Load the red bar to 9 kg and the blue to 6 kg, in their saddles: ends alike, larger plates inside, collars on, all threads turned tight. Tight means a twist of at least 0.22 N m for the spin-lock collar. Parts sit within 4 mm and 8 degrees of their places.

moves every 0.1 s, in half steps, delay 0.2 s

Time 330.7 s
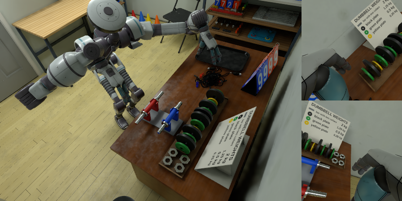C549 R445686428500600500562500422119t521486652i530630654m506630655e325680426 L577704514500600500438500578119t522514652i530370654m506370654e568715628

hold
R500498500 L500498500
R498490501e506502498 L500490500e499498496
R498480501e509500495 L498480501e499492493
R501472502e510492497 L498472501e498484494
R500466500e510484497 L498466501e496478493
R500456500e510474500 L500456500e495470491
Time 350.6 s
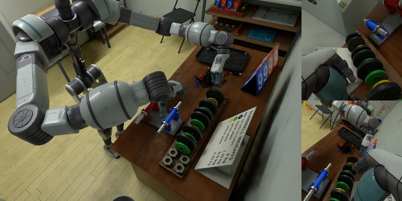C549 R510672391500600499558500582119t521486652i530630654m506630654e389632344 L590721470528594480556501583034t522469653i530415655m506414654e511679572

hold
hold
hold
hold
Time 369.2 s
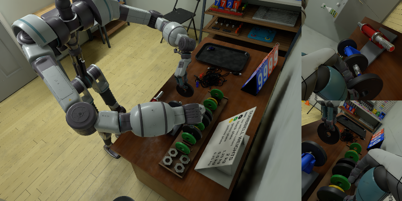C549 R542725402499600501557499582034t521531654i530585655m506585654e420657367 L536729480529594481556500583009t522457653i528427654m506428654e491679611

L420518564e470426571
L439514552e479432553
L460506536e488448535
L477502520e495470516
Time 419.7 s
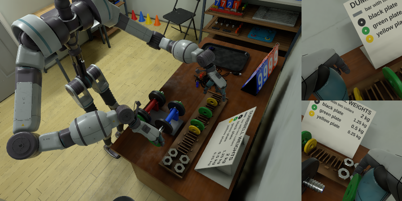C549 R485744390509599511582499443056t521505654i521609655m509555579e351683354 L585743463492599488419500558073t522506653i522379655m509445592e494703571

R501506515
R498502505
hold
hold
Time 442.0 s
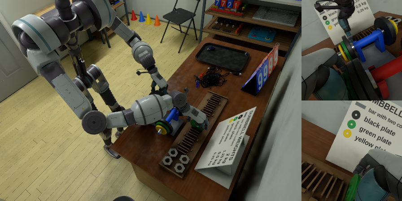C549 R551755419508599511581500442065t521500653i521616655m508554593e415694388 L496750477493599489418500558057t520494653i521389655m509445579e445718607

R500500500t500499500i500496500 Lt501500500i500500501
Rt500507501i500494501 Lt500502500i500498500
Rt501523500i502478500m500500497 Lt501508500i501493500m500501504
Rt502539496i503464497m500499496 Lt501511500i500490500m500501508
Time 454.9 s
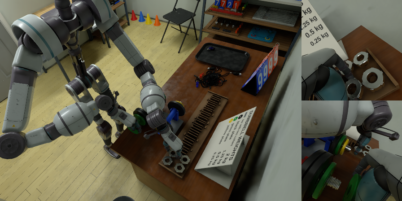C549 R452748414507599511583500444056t521506654i522610655m508556579e330686357 L512765378501600499418501558026t521476653i528414655m509445579e472717508

R513498522 L510412520499496507500
R510498520 L517404534497492513500e529484514
R512498521 L526400548495486522500e532484520
R517498525 L528408557494482529500e542478531
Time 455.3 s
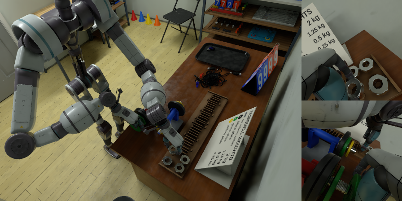C549 R456749419507599509582500443056t521506654i522610655m508556579e336692360 L513750380497600498417499556027t524476653i528414655m509444579e476715509

R521498534t508541495 L527418565492480533500e548476539
R528498542t508542495 L528426571493478535500e537484540
R527500540t509546492i505462491 L528436580493478535500e519498538
R515506522499500503500t503529490i503477491 L528442584493478535500e509504540
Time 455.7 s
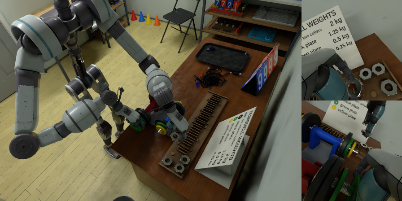C549 R458749421507599509582500442049t515509653i522600655m509556579e339694362 L516733389481598492413487548027t525476653i528414655m509444579e482712514

R507506510t504514497i501492498m500499503 L524448584493478535500t507459487e503508543
Rt504483504i498521505m500499509 L521454588493478535500e500512545
Rt502462503i497543504m500500509 L520466595493478535500e493516550
R505506506t502460501i498545501m500500506 L521472601493478535500
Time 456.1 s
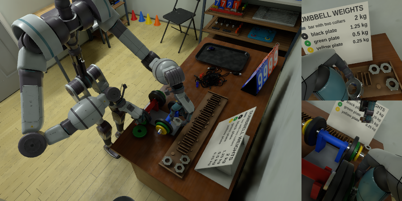C549 R461748427506599509582500442008t518536651i524576652m508555580e345698364 L521719407458589480412466533027t526476653i528414655m509444579e484713526

Rt503464497i500536496m500500507 L516480604493478535500e497510571
Rt504476495i500513497 L508488603493478535500e514496605
Rt501493499i500499500 L507496604493478535500e525480633
R498498501t499505501 L506502606493480535500e512482632
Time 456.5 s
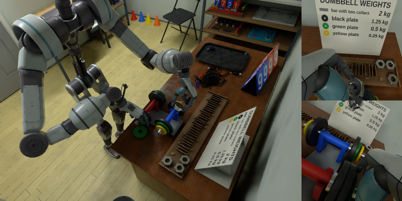C549 R462749428506599509582500443078t522492653i521627654m509554591e345698365 L523713427443575467418447522027t527476653i528414655m509444579e484716542

R498488501t499509502i500499500 L502514608491480536500e481502612
R497476499 L498520604491478536500
R497456495e506482486 L494528601493478535500
R497444490e511476481 L491534598493478535500e451504604
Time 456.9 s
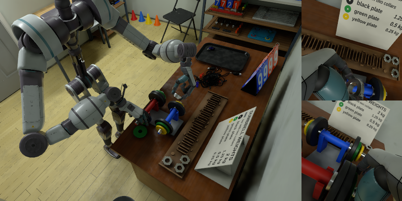C549 R462748428506599509582500443073t521492653i522617656m508554593e345698364 L523713445434560455428432516027t528476653i528414655m509444579e484714561

R508434476e514470478 L488542597493478535500e448498608
R520438459498500501500e514468475 L485548597493480535500
R540456436496500502500e518466473 L483552591490480534500
R553486418496502504500e519470480 L477558585490478534500
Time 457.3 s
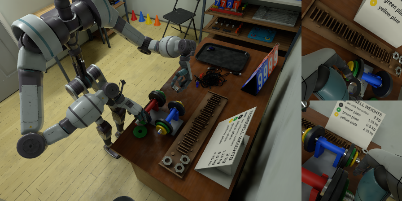C549 R462736424506599509582500443070t521494653i522616656m508554593e348692359 L521720468430538439447416509027t528476653i528414655m509444579e469717585

R562510409e519476484 L475564579492478533500
R564518408496502502500e517482489 L470566575492480533500
R561530412495500503500e519490493 L465580573494480532500
R562530414495500503500e525492497 L462582568492482529500
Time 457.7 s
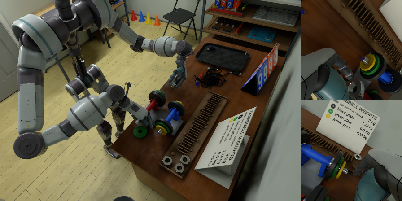C549 R472732410504600507582500442070t521494653i522616656m508554593e351687356 L517729483433519428464407509027t528476653i528414655m509444579e455721594

R561534416495502503500e526496498 L459584556495486522500
R561538416494502501500e530498501 L459578543496492515500
R560538414494502501500e532498502 L470558526499496507500
R559542417e536500505 L480538514
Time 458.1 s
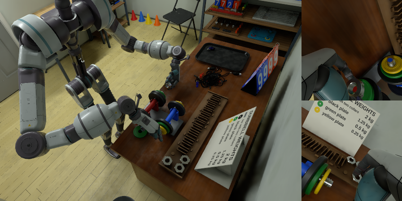C549 R484739392501600504581501442070t521494653i522616656m508554593e356685355 L510745496441502419483402510027t528476653i528414655m509444579e436724601

R556540423496500502500 L491518504
R549534431496500500500 L496506502
R536526451
R521518470
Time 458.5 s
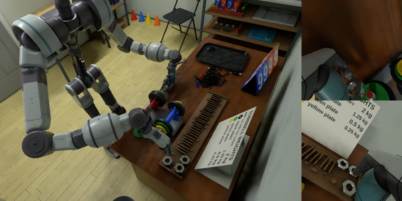C549 R497747375499600502581501441070t521495653i522616656m508554593e364685356 L505754500443500418486402510027t528476653i528414655m509444579e430725602

R509508487
hold
hold
hold
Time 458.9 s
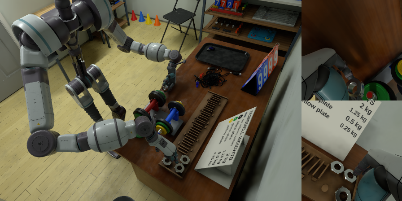C549 R502750367500600500581501441070t521495653i522616656m508554593e367686357 L505754500443500418486402510027t528476653i528414655m509444579e430725602

hold
Rt500503500i500506498
Rt500506500i500503498
Rt500509500i500499498
Rt500510500i500496498
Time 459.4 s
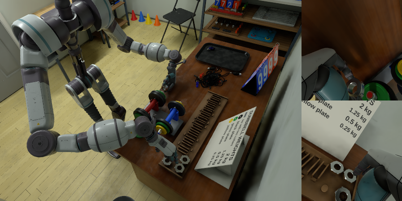C549 R502750367500600500581500441067t522498653i522616656m508554593e367686357 L505754500443500418486402510027t528476653i528414655m509444579e430725602

Rt500511500
Rt500511500i500495499
Rt500512500i500493500
Rt500511500i500490500
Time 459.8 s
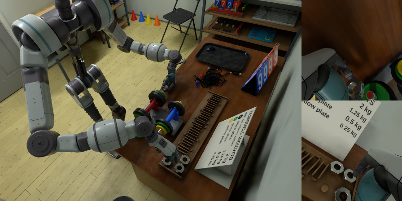C549 R502750367500600500581500441052t522510653i522611655m508554593e367686357 L505754500443500418486402510027t528476653i528414655m509444579e430725602

Rt500503500i500490500
Rt500502500i500489500
Rt500502500i500495500
Ri500496500
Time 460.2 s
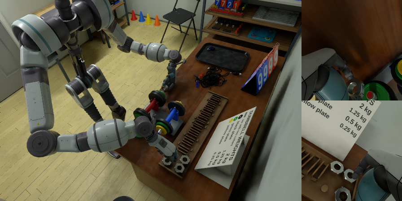C549 R502750367500600500581500441038t522519653i522600655m508554593e367686357 L505754500443500418486402510027t528476653i528414655m509444579e430725602

Rt500503500i500496500
Rt500512498i501486498m500500497
Rt500499500i500499500m500499500
Rt500498500i499504500m500500501
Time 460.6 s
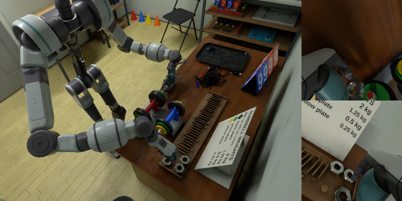C549 R502750367500600500581500441029t522524653i522591654m509554592e367686357 L505754500443500418486402510027t528476653i528414655m509444579e430725602

Ri499507501
hold
hold
hold
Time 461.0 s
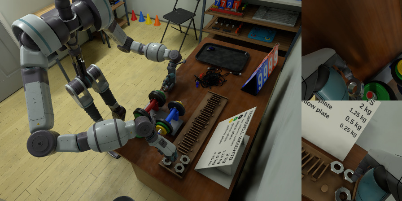C549 R502750367500600500581500441032t522522653i521595655m509554593e367686357 L505754500443500418486402510027t528476653i528414655m509444579e430725602

hold
hold
Lt503459487
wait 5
R500502500
R500510500
R500520500
R500534500
R501544497
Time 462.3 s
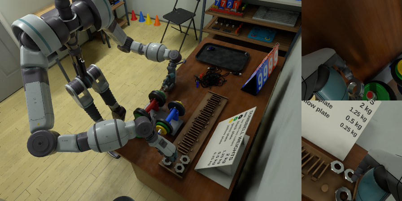C549 R502752367500600500581500441032t522522653i521595655m509554593e367686357 L505754500443500418486402510027t527476653i528414655m509444579e430725602

R499546498498500501500e504512507
R500540500
R500528500
R500520500
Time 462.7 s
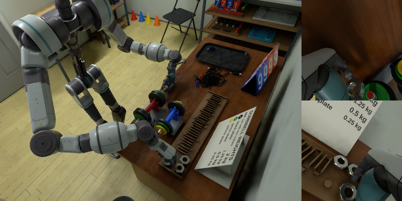C549 R502761367499600499581500441032t522522653i521595655m509554593e368689359 L505754500443500418486402510027t527476653i528414655m509444579e430725602

R500510500
hold
hold
Rt500502501i500498500
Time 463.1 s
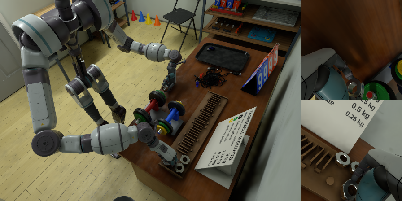C549 R502764367500600499581500441032t522522653i521595655m509554593e368690360 L505754500443500418486402510027t527476653i528414655m509444579e430725602

Rt500505500i501495500
Rt500505500i501495500
Rt499500500i501495500
Rt500506499i500493499m500500499
Rt501521495i502479495m500500496
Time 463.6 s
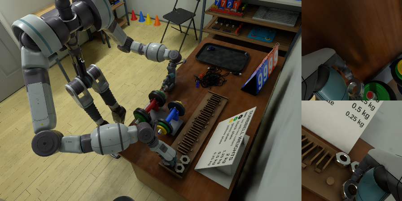C549 R502764367500600499581500441028t521524653i522591655m509554593e368690360 L505754500443500418486402510027t527476653i528414655m509444579e430725602

Rt504536490i505467490
R500500500t504539488i506463488m500500496
Rt504539488i507462487m500500496
Rm500500496
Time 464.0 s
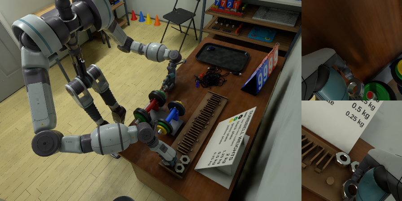C549 R502764367500600499581500441025t522526653i522589654m509554589e368690360 L505754500443500418486402510027t527476653i528414655m509444579e430725602

Ri506462487m500500496
Rm500500496
hold
Rt507539488m500500496
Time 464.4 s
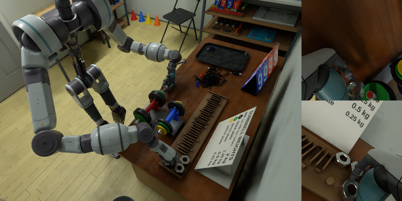C549 R502764367500600499581500441024t520527653i526589655m509555584e368690360 L505754500443500418486402510027t527476653i528414655m509444579e430725602

hold
hold
Rt507539488m500501498
hold
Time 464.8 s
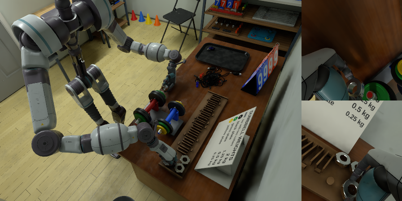C549 R502764367500600499581500441025t521527653i525589655m509555580e368690360 L505754500443500418486402510027t527476653i528414655m509444579e430725602

R500498500
R500488500
R500474500
R498452501502500499500t507539487
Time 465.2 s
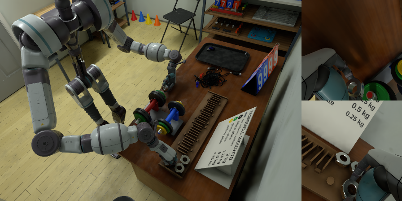C549 R502763367500600499581500441025t522527653i525589655m509556579e368690360 L505754500443500418486402510027t527476653i528414655m509444579e430725602

R496436504504502500500
R487428509514510502500e490472480
R476434514526516503500e484472481
R469448518533520504500
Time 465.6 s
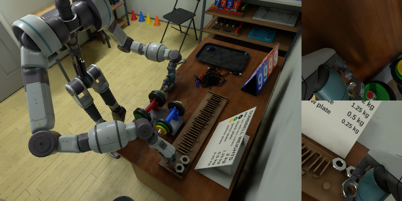C549 R502753367500600502580501440025t524527653i525589655m509556579e367688358 L505754500443500418486402510027t527476653i528414655m509444579e430725602

R467462519535522503500
R463474520535522503500
R462478523533520504500
R461482524533520504500
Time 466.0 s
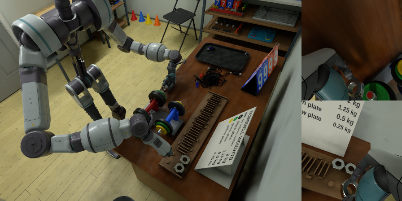C549 R495744372500597524571517431025t525527653i525589655m509556579e362684355 L505754500443500418486402510027t527476653i528414655m509444579e430725602

R461488524533522504500
R459492525535522503500
R459494525535520503500
R457498526535520503500e455500500
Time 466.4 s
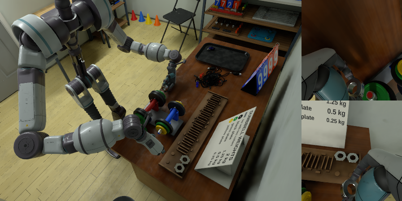C549 R486740379505587548558537427025t525527653i525589655m509556579e353685355 L505754500443500418486402510027t527476653i528414655m509444579e430725602

R458502528533522504500e453500501
R457502526533522504500e452502502
R456504528535520503500e449504505
R456508528535520503500e445504507
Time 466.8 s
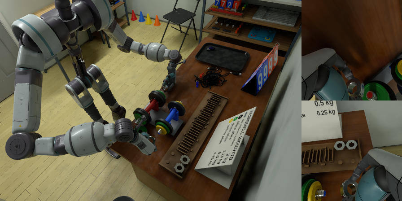C549 R479739385511576565547553430025t525527653i525589655m509556579e345685355 L505754500443500418486402510027t527476653i528414655m509444579e430725602

R458508528535520503500e446502509
R458512528533520504500
R456512528532522502500
R456514528534522501500
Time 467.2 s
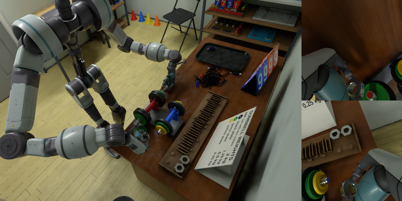C549 R470740391520558579536570439025t525527653i525589655m509556579e334686356 L505754500443500418486402510027t527476653i528414655m509444579e430725602

R456514528535520503500
R456516528535520503500
R457518530533520504500
R457520530532520502500
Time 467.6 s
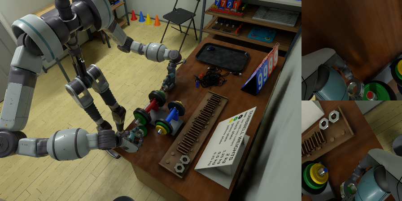C549 R462742397532539586526584453025t525527653i525589655m509556579e323686359 L505754500443500418486402510027t527476653i528414655m509444579e430725602

R457518530532522502500
R456520533535522503500
R456522533535520503500
R452526537530518503500
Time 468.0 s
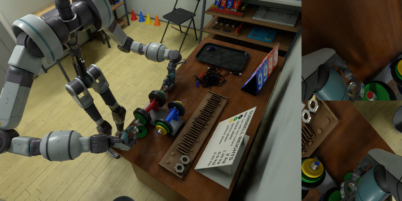C549 R452745405547516587517595473025t525527653i525589655m509556579e308686364 L505754500443500418486402510027t527476653i528414655m509444579e430725602

R448528539525516501500
R456522533516510501500
R469516522509504500500
R487506511
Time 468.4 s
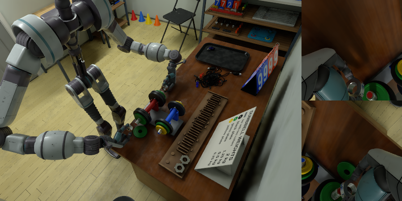C549 R444750411556502583514598488025t525527653i525589655m509556579e300686368 L505754500443500418486402510027t527476653i528414655m509444579e430725602

R496504504500500500500
hold
hold
R507494496 L506494495
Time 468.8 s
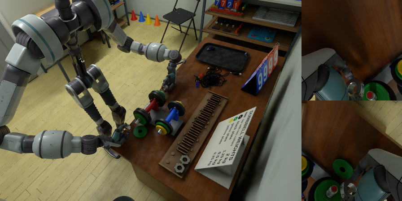C549 R441751413557500582514598490025t525527653i525589655m509556579e297685369 L505754500443500418486402510027t527476653i528414655m509444579e430725602

R520488490 L515488486
R539478481 L531478472
R555474471 L543474461
R574470459 L559470448
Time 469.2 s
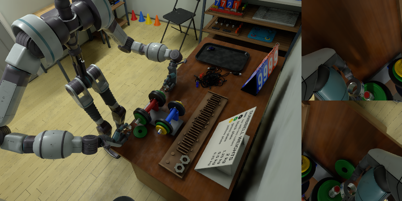C549 R444749412557501582514598490025t525527653i525589655m509556579e298686369 L507752498443500418486402510027t527476653i528414655m509444579e431725601

R583476455 L567476442
R589488454e578532491 L574488437
R589504454 L571504436500498500500
R578520459 L561520443
